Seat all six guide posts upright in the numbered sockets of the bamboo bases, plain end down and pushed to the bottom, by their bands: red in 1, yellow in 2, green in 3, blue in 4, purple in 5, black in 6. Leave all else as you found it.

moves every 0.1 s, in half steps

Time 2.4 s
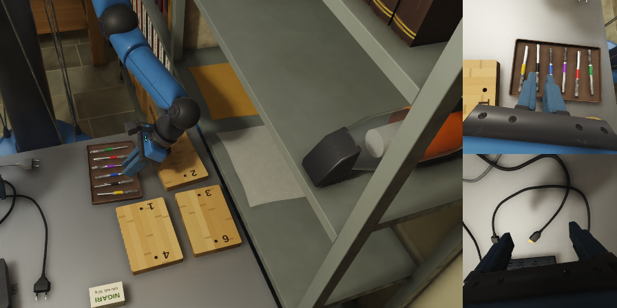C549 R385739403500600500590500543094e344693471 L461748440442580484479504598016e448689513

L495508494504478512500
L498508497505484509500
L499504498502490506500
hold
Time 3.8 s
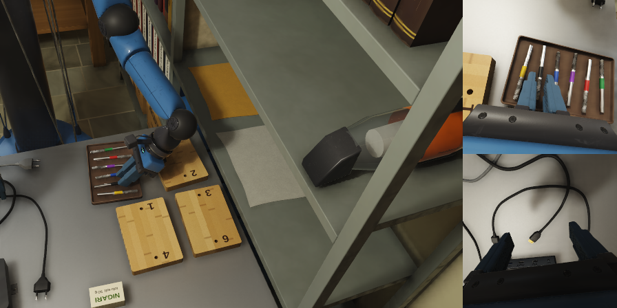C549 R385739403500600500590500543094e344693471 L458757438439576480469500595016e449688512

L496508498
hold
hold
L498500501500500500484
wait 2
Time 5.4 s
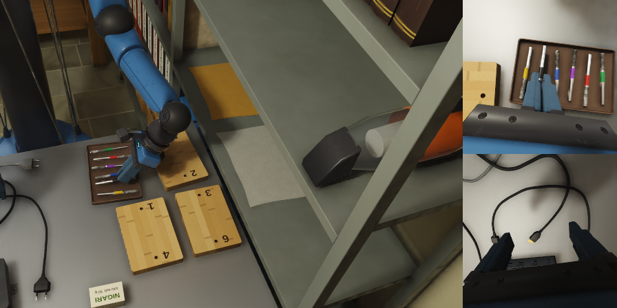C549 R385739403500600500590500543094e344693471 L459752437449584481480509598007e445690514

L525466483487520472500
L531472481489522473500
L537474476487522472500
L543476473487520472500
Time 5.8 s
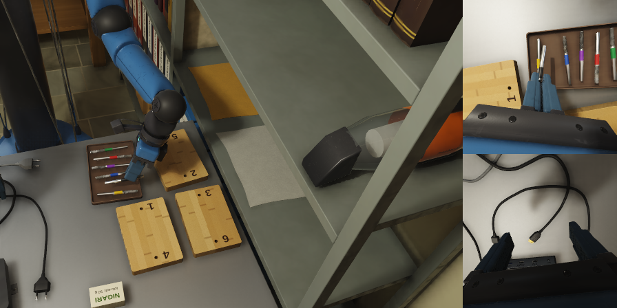C549 R385739403500600500590500543094e344693471 L465745433465591480500521598007e444690513

L546476471487520472500
L549480468487520472500
L551482467487520472500
L554482465487520472500
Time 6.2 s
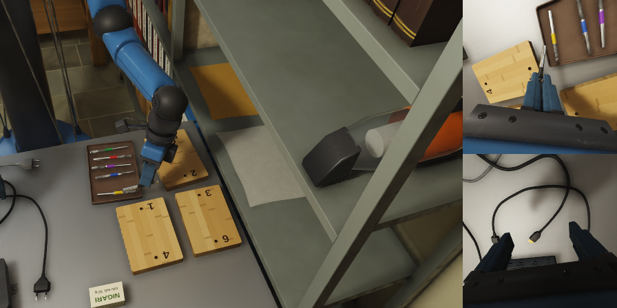C549 R385739403500600500590500543094e344693471 L476741426482595475520528594007e446687509

L557484465487520472500
L558484464486520470500
L557486465486520470500
L557486465487520472500
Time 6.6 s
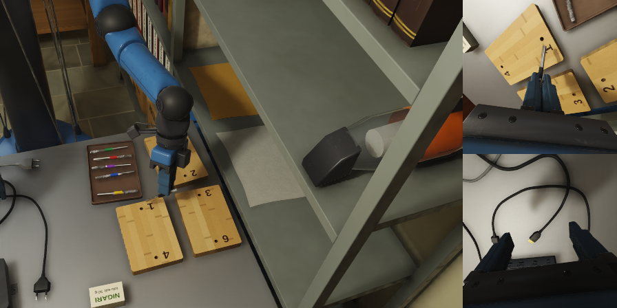C549 R385739403500600500590500543094e344693471 L489737418498595468542530586007e448684505

L557488465487520472500
L557488465486520470500
L555492466487520472500
L552492466487520472500
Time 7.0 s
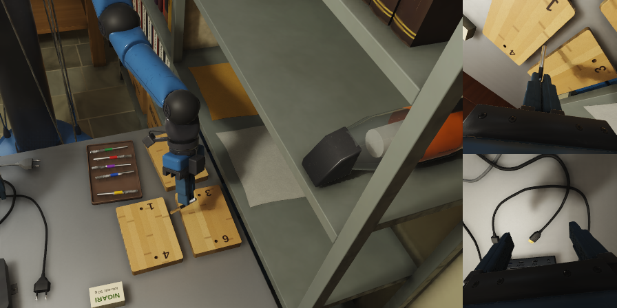C549 R385739403500600500590500543094e344693471 L500735411511591459559527576007e451681502

L549492468485520471500
L547496473485520471500
L544498475487520472500
L538500477487520472500
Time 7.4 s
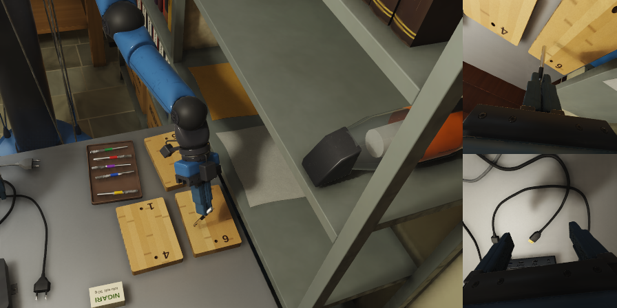C549 R385739403500600500590500543094e344693471 L512734403524581446577518561007e454679501

L533502481487520472500
L526504484487518474500
L520506489488516476500
L511508494489514480500
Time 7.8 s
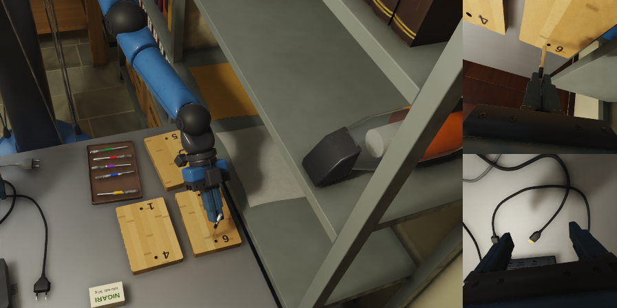C549 R385739403500600500590500543094e344693471 L519735399531570436587506548007e455678501

L506506498493510485500
L503504500497506490500
L501502502498504494500
L500502500498502497500
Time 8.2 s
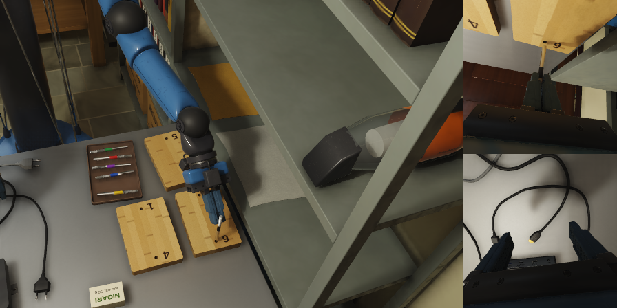C549 R385739403500600500590500543094e344693471 L520737399533565431590500543007e455679502

L500500500
hold
hold
L500502500
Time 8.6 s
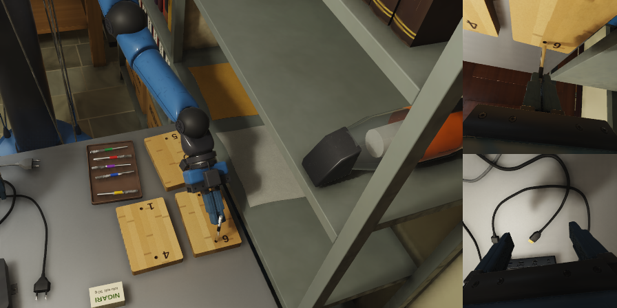C549 R385739403500600500590500543094e344693471 L520737399533564431590500543007e455680503

L498506501
L498508501
L498510501
L500508500
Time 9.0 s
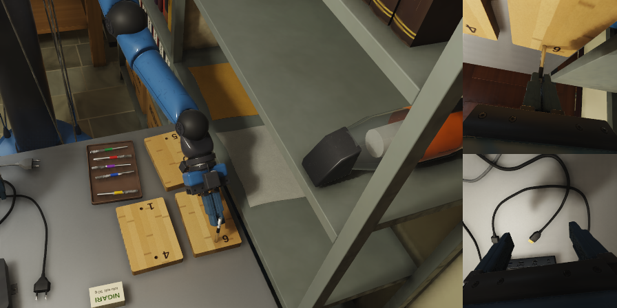C549 R385739403500600500590500543094e344693471 L519739399533564431590500543007e455679502

L500506500
hold
L500500500
hold
hold
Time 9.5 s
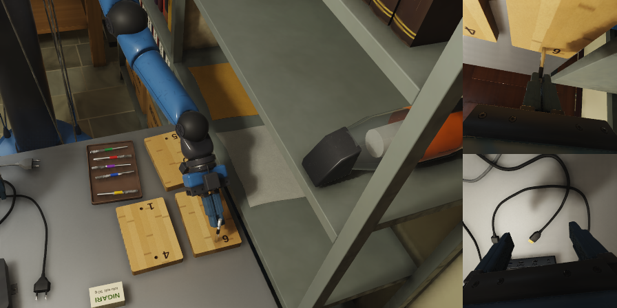C549 R385739403500600500590500543094e344693471 L520740399533564431590500543007e455679502

L500506500
L498514501
L498516501
L500512500500500500510
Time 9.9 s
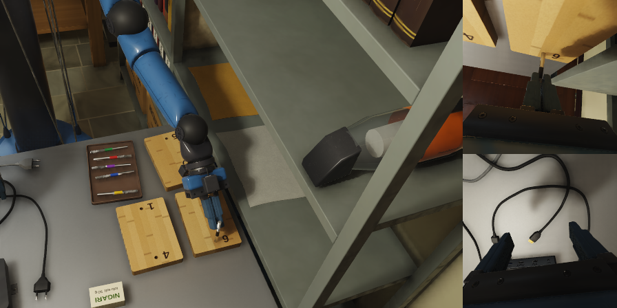C549 R385739403500600500590500543094e344693471 L519742399533564431590500543007e456678501

L500506500501502502509
hold
hold
hold
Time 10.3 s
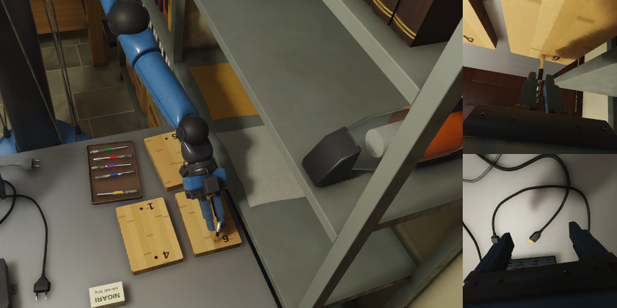C549 R385739403500600500590500543094e344693471 L519743399532565431591500542016e457677500

hold
hold
hold
hold
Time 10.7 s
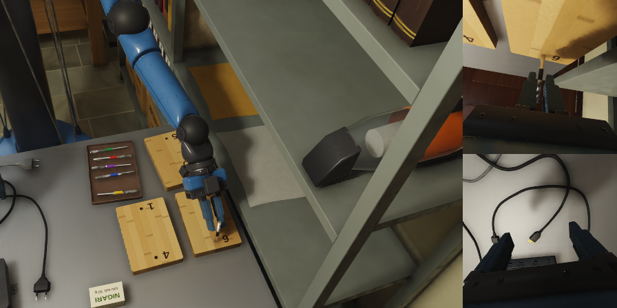C549 R385739403500600500590500543094e344693471 L519743399532565431591500542016e457677500

L498496507503504498500
L493494513511508494500
L486492524519514492500
L478488530525520490500
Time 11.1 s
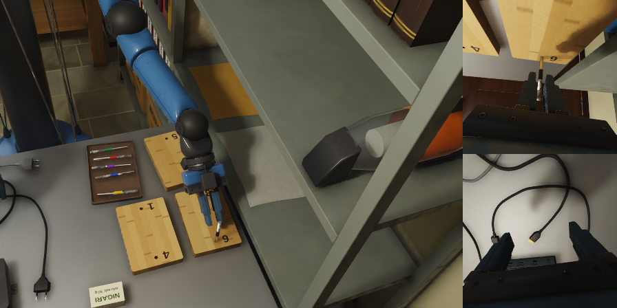C549 R385739403500600500590500543094e344693471 L518742402530569434593493536016e455680503

L472490535527522489500
L466492535527522489500
L462496533527522489500
L457496532527522489500
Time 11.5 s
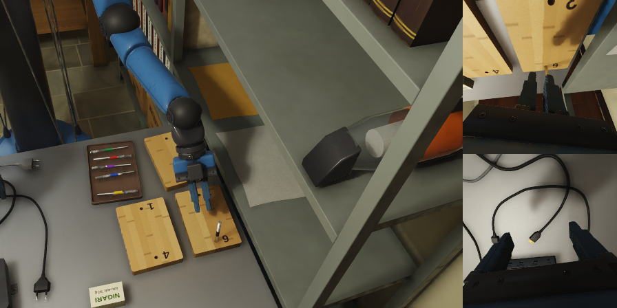C549 R385739403500600500590500543094e344693471 L509740411526580446596478515016e450685508

L452498533527522489500
L449500533527522489500
L447502532527522489500
L444502532528524487500
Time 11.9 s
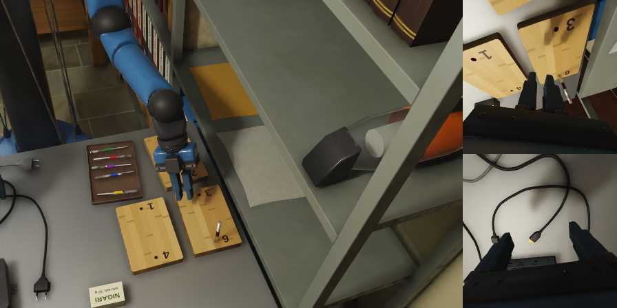C549 R385739403500600500590500543094e344693471 L498740418526588459595469493016e444689511

L443504531528524487500
L441504532527522489500
L441506532527522489500
L440506530527522489500
